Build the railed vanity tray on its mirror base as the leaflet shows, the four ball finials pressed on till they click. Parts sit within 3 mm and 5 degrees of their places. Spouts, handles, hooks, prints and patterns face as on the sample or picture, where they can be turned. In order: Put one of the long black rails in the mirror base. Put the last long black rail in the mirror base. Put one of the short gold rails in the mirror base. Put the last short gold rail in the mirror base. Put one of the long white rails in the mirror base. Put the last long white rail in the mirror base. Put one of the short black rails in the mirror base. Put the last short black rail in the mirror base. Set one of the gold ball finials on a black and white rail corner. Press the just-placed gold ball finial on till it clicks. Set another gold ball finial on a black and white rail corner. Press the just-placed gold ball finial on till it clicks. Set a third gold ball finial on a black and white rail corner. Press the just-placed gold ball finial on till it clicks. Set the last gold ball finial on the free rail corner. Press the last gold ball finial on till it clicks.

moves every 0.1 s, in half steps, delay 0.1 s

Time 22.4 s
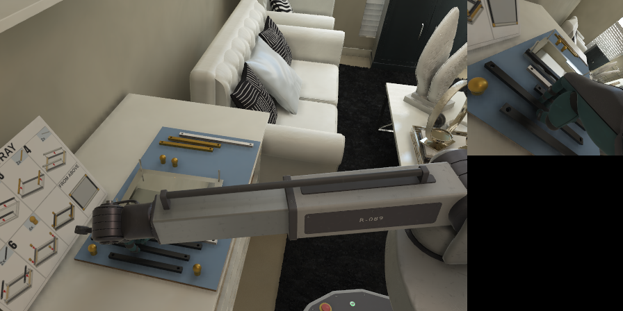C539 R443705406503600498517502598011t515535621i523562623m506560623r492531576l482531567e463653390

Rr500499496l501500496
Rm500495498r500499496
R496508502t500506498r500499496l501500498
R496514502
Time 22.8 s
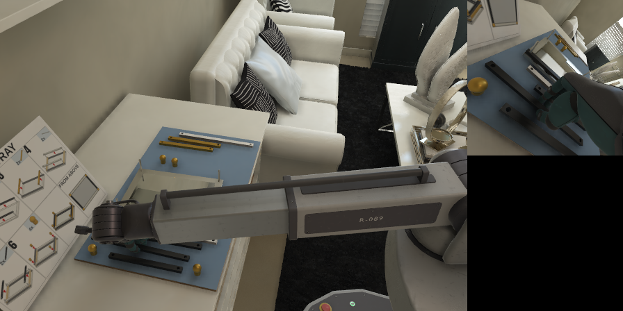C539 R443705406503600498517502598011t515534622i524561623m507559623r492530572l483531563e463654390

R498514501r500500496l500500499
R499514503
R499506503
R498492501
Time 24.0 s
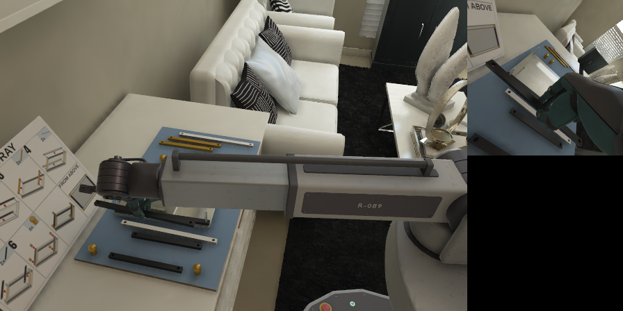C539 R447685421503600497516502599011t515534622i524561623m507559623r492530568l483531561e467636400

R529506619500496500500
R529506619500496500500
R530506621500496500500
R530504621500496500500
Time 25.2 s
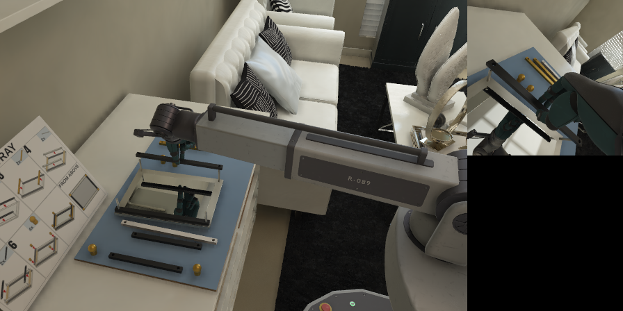C539 R462688475503600496510503599011t515534622i524561623m507559623r492530568l483531561e482640450

hold
R496506500503498496500
R495510498506498495500
R495510498
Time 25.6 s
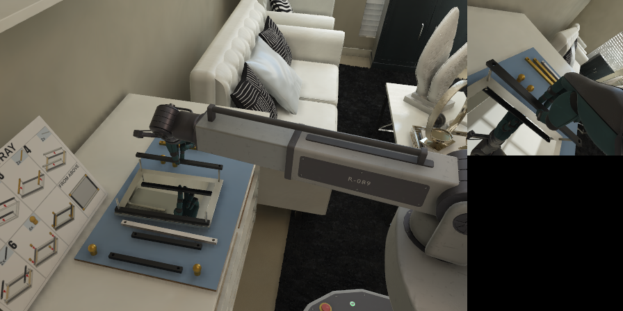C539 R461688475505600498510502600011t515534622i524561623m507559623r492530568l483531561e482640449

R496510502
hold
hold
hold
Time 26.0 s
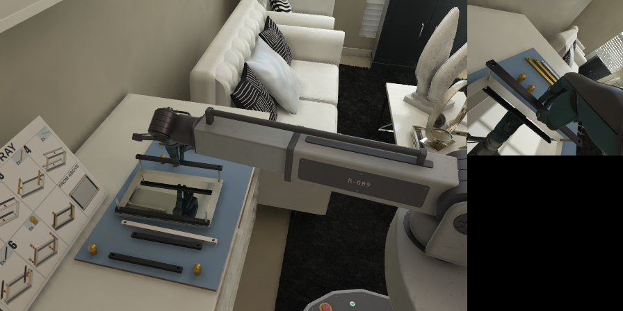C539 R461689475505600499510500600011t515534622i524561623m507559623r492530568l483531561e481641448

R498504501499498498500
R498506501497498499500
R496508502
R496510502
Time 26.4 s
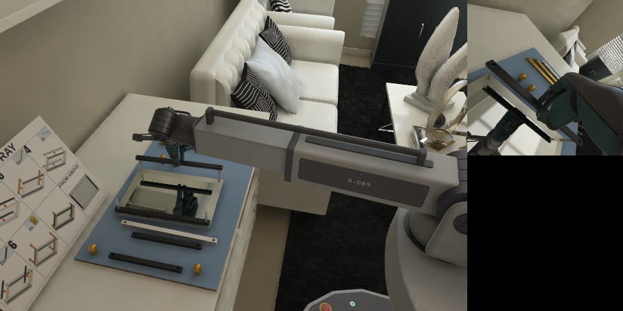C539 R461689475506600498509501600011t515534622i524561623m507559623r492530568l483531561e481642448

R498512501
R498514501
hold
R497508504
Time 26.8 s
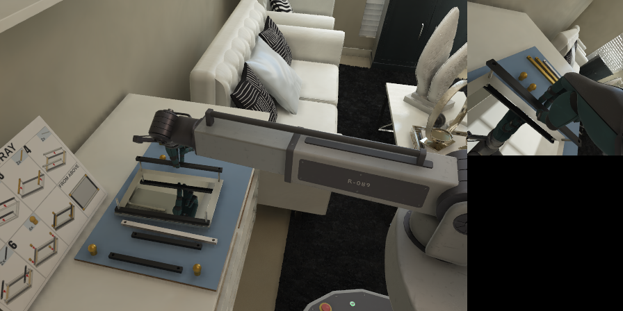C539 R461691475506600498509501600011t515534622i524561623m507559623r492530568l483531561e481643448

hold
hold
R498516501
R498532501
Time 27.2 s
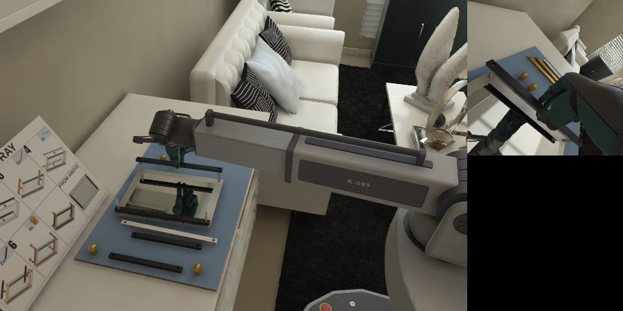C539 R461691475506600498509501600011t515534622i524561623m507559623r492530568l483531561e481643448

R498540501
R498542501
R496538502
R496532502
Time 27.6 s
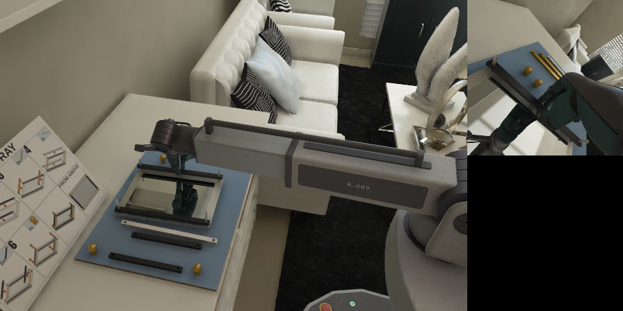C539 R461700475506600498509501600011t515534622i524561623m507559623r492530568l483531561e481651448

R498520501
hold
Rt501505499m499495498
hold
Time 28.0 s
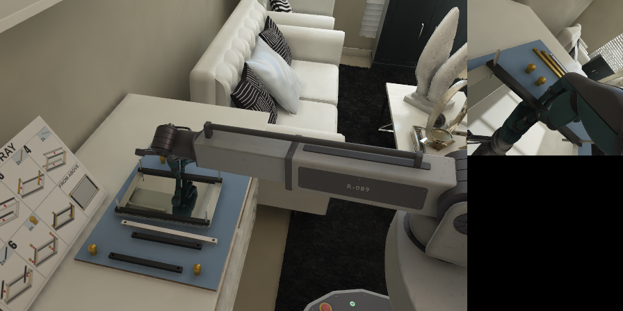C539 R461702475506600498509501600011t516534622i524561623m507559623r492530568l483531561e481652448

Rt501504499i500499500m500496499
Rt500501500m500499500r500500499
Rt500499500i500501500m501500500r500500501
R496502502m500501500r499500500
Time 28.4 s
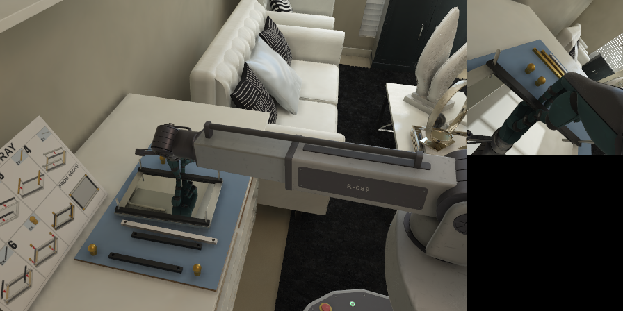C539 R461702475506600498509501600011t516534622i524561623m506560623r492530569l483531561e481652448

R498500501i500501500r500500499
R499496503t500499499i500501500m500501499r500500499
R499492503t500497499i500503500m500503499
R498486501t500495500i500505500m500507500r500500502l500500502
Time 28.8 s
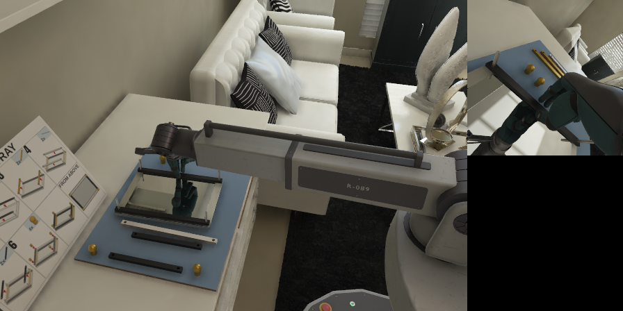C539 R461700475506600498509501600015t516532621i524563623m507561623r492530569l483531561e481651448

R498480501r500501503l500501504
R496478502r499502505l499502505
R497480504r499502504
R497488504l500501502
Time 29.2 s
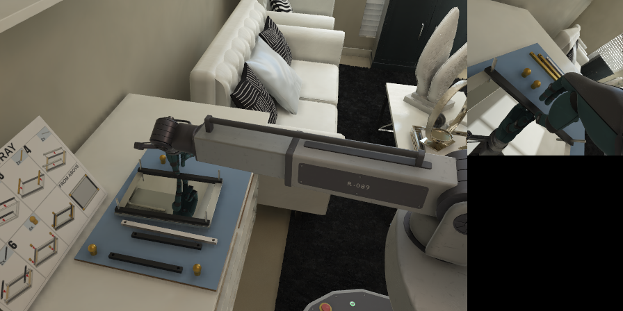C539 R461695475506600498509501600024t515528622i524567623m507567623r491531574l482532565e481647448

R498494501r500500502l500500502
R498498501r500500502
hold
Rr500500502l501500504
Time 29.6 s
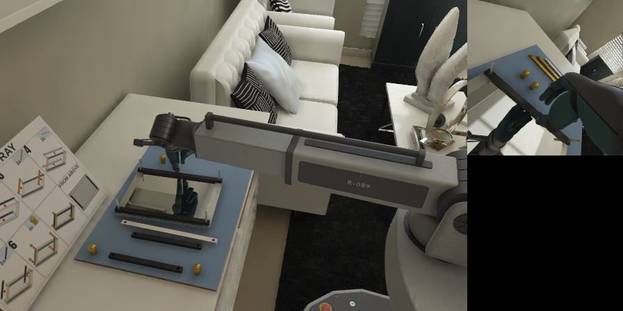C539 R461694475506600498509501600024t515528622i524567623m507567623r491531576l481532567e481645448

hold
R497502504
R499486512
R501470526
R503476558
R506494588500502500500
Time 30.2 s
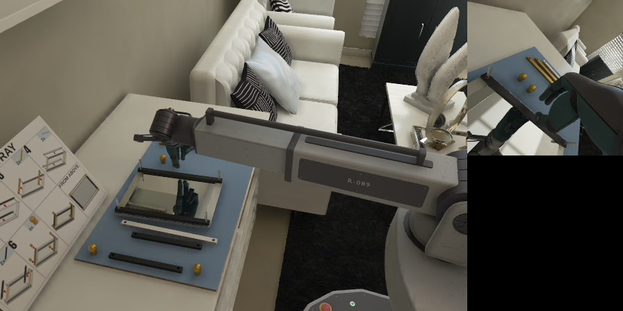C539 R461690478506600498509501600024t515528622i524567623m507567623r491532578l482532570e482642451

R506502608499506503500
R507504614499508503500
R508506617501506502500
R510512617501506502500
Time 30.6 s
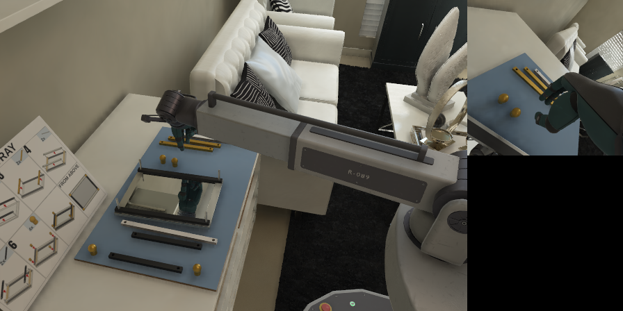C539 R463688498504600497512502599024t515528622i524567623m507567623r491532578l482532570e482641469

R510522606501506502500
R507534590501504502500
R503542569
R502542543
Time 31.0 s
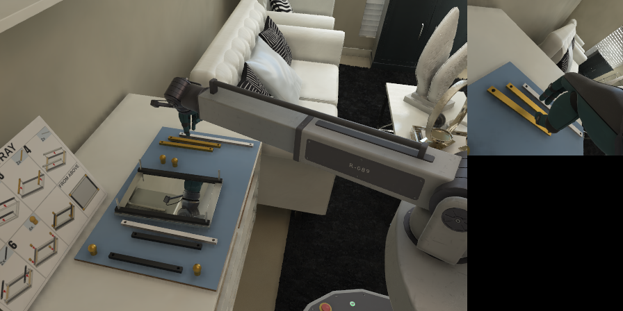C539 R465693522503600497516503599024t515528622i524567623m507567623r491532578l482532570e483647492

R501528522
hold
hold
hold
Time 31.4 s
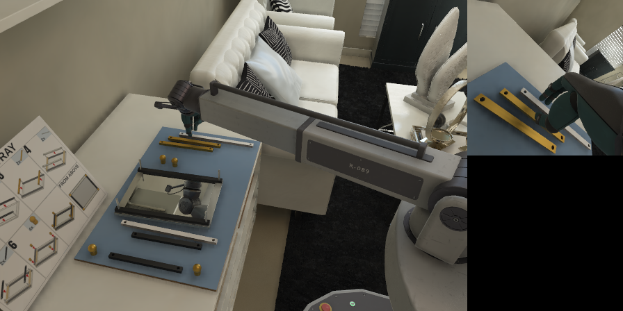C539 R466697526503600497516502599024t515528622i524567623m507567623r491532578l482532570e483650494

R497522495502502499500t500502500m500497499
R499540487t500501500i500501500m500498499
R499544487t500506499i500498500m500496499r500499498l500500499
R497534495t499501500i500500501m500499500r500500499l500500501
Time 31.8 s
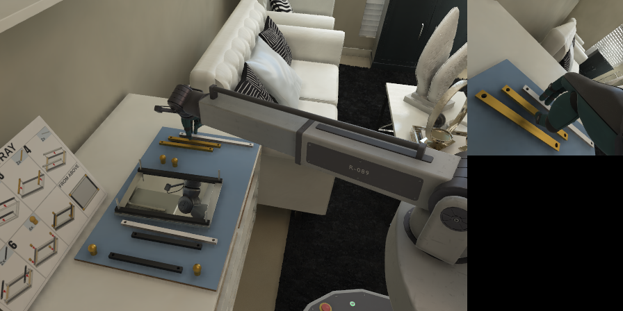C539 R466702524503600498517501599022t516529622i524567623m507565622r491532578l482532570e483655492

R497522499m500501500
Rt500504499i500498500m500498500r500500499l501500500
R499506503t500499500m500500501r500499500l500501501
Rt500502500i500494499m500497500r500499500
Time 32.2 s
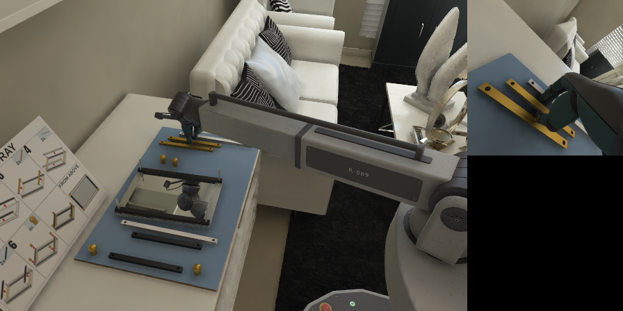C539 R466705524503600498517501599018t515532621i524566623m507564622r491532578l482532570e483657491

Rt500503501i500494499m500496500
Rt500503501m500495500
Rt500504500m500495500r500500499
Rt500499499i500502500m500495500
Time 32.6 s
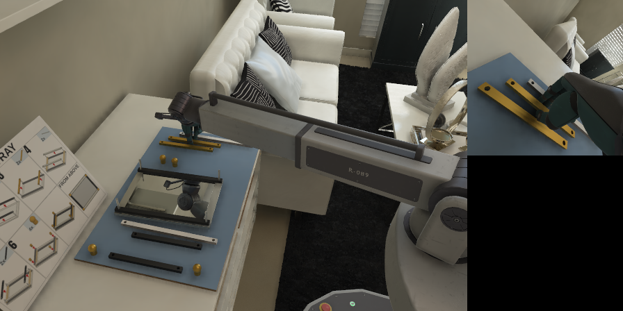C539 R466705524503600498517501599012t515533623i524561622m507560623r491531579l481532571e483657491

Rt500504498i499500500m499499499l501500500
Rt501509497i499497499m499497498r500499497l501499497
Rt501512496i499496499r500499496l502499496
Rt501509497m500496498r500499496
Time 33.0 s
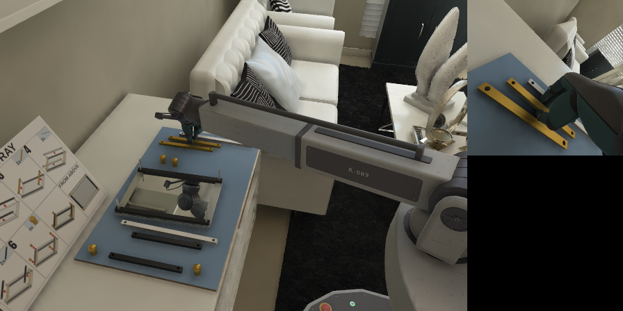C539 R466705524503600498517501599011t515535622i523561622m506560623r491530576l482532568e483657491

Rr500499496l502500496
Ri500496499m500495498r500499496l502500496
Rr500499496
Rr500499496l501499496
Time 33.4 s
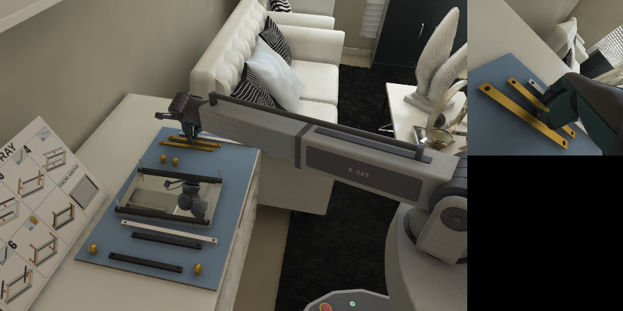C539 R466705524503600498517501599010t515535621i524561622m506560623r492529573l484531563e483657491

R498506501r500499496l500499496
R498512501
R498514501r500499496l500500497
Rt500508498r500499496
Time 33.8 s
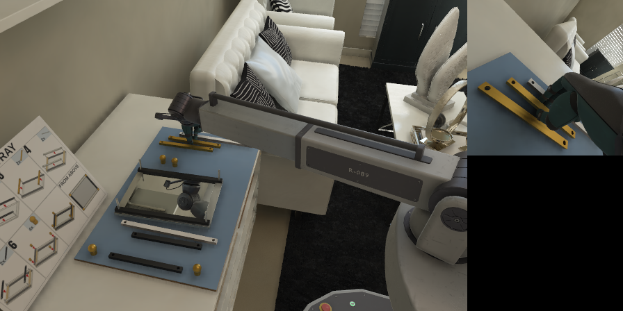C539 R466706524503600499517501599010t515535621i524561622m506559623r492528569l483530560e483657491

R496506502
R496492502
R498470501r500501497l500500499
R499446503
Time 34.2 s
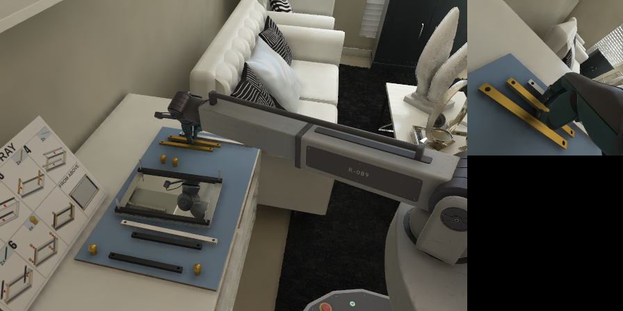C539 R466702524503600498517501599010t515535622i524561622m506560623r492528566l483531557e483654491

R495430494
R484418479
R470434459500488500500
R458468438500468500500
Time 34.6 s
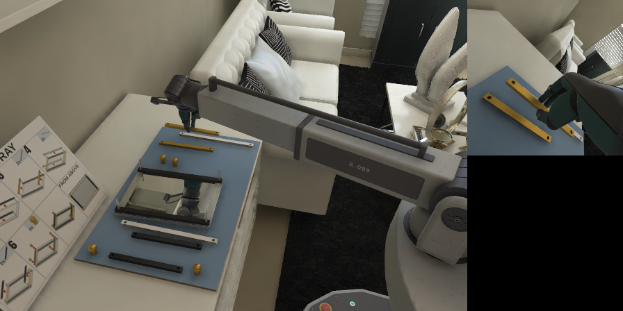C539 R464688521503600499516501599010t515535622i524561622m506560623r492528565l483531556e482644490

R453494427499454498500
R454502429497450499500
R458504438497448499500
R460504443500448500500
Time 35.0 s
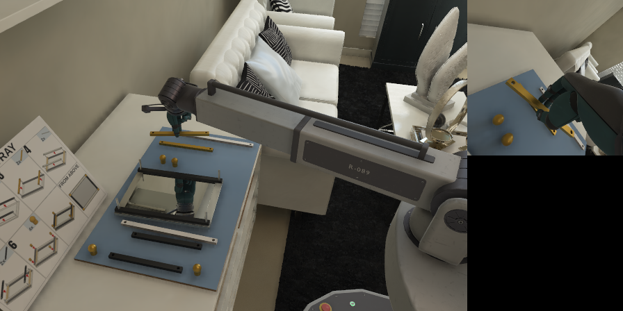C539 R454685504504600499479502598010t515535622i524561622m506560623r492528565l483531556e482639475

R463504444500450500500
R464504446497450499500
R464504446497450499500
R465504448500450500500
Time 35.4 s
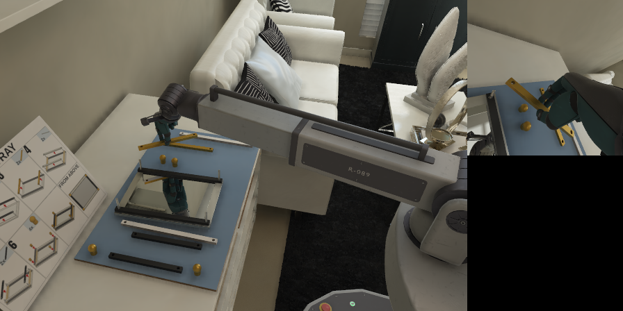C539 R447685492505600501446502584010t515535622i524561622m506560623r492528565l483531556e483638469

R465504448500448500500
R465504448497448499500
R465504448497450499500
R463504444500450500500
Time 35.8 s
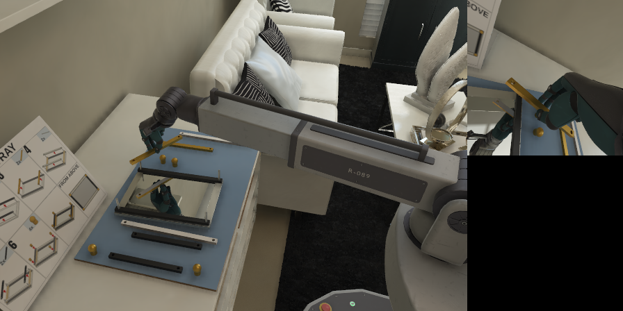C539 R440685481506600503419503558010t515535622i524561622m506560623r492528565l483531556e483638465

R461506441500448500500
R459506440500448500500
R457506436497452499500
R455508433497454499500
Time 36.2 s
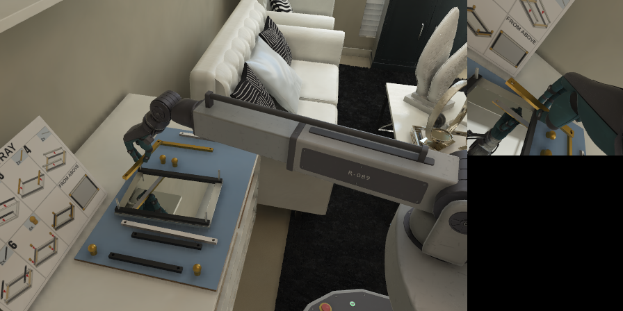C539 R432685468505600506403503525010t515535622i524561622m506560623r492528565l483531556e479638461

R459512440500466500500
R467518453500482500500t502507498r500501498
R479518470
R490512487
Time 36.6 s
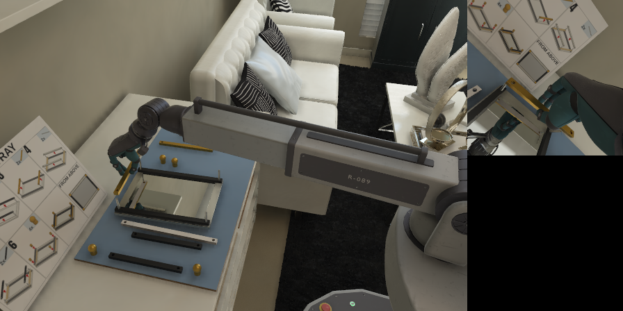C539 R425688457504600507400503509011t516535622i524561622m506560623r492529564l483531556e473640455

hold
hold
hold
R501506502496498497500
R503508501494496496500t500508497i499496499
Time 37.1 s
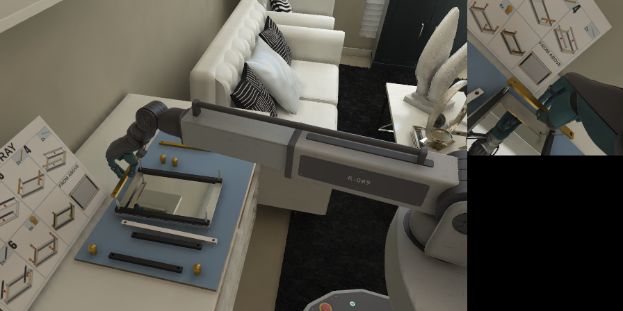C539 R425688456504600506400503509011t516535622i524561622m506559623r492529564l483531556e473640455

R501510502496498497500
R499510503
hold
hold
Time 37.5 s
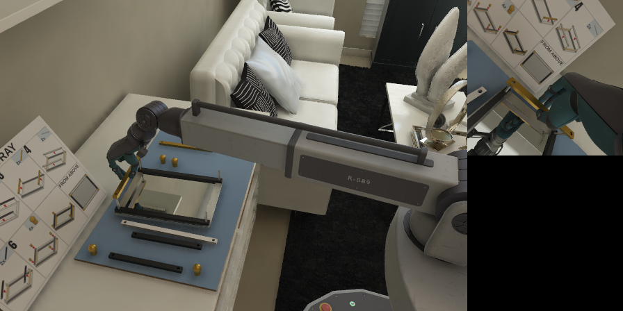C539 R426689456505600504400505508010t515535622i523561622m506559623r492529564l483531556e473641456

hold
R498506501
R497508499502502499500
R497510499
R498512501
R499514503
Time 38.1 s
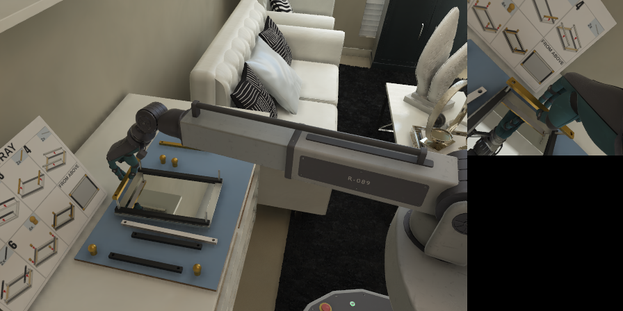C539 R426690456505600505401505509010t515535622i523561622m506559623r492529564l483531556e473642455

R499516503
hold
hold
hold
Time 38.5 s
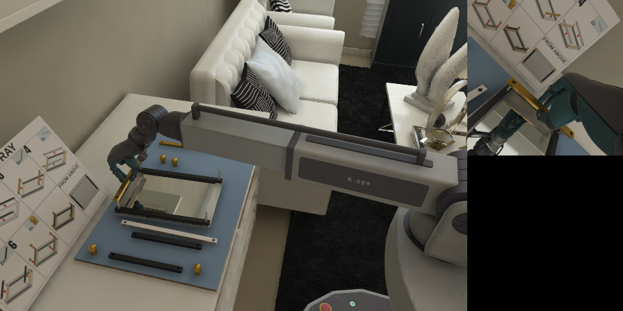C539 R426692456505600505401505509010t515535622i523561622m506559623r492529564l483531556e473643455

R498516501
R498528501
R498534501
R499534503
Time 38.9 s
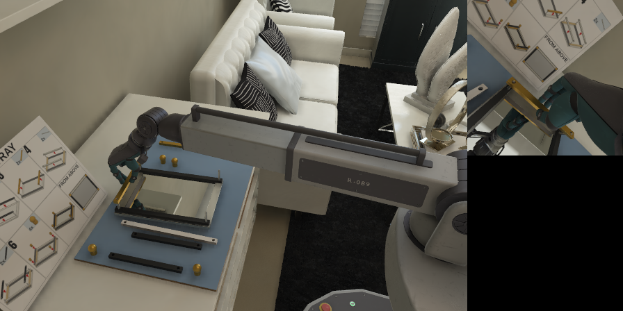C539 R426694456505600505401505509010t515535622i523561622m506559623r492529564l483531556e473645455

R497532504
R497528504t500507498
R498516501
hold
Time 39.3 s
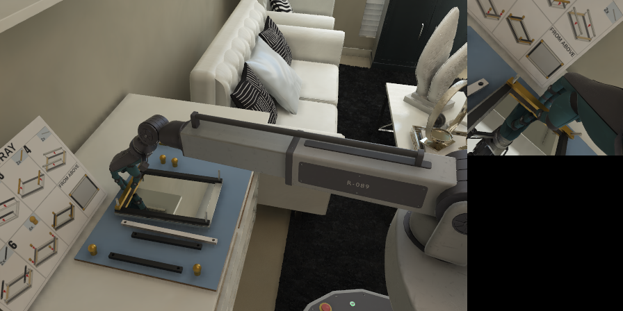C539 R426700456505600505401505509010t515535622i523560622m506559622r492529564l483531556e473650455

R498506501
hold
Rt500506498i499497499m500497498
Rt500502500i500499500m500499500r500500499
R499504503t500499500i500501500m500501500r500500499
R499502503r499500500
R499500503t500499500i500501500m500501500r499500500
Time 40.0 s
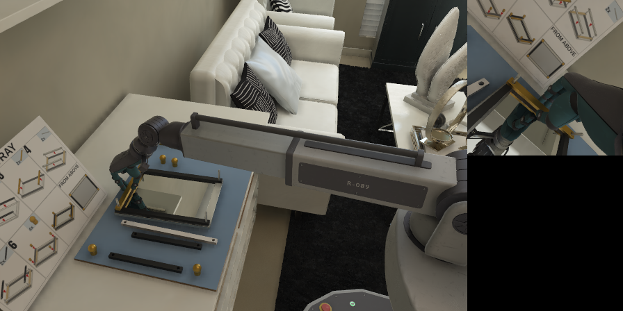C539 R426700456505600505401505509013t515533622i523561622m506560623r492529564l483531556e473650455

R499496503t500499500i500501500m500501500r500500499
R498490501t500497500i500503500m500503500r501500500
R498486501t500496500i500504500m500504500l500500501
R498482501t500496500i500505500m500505500r499501507l500501505
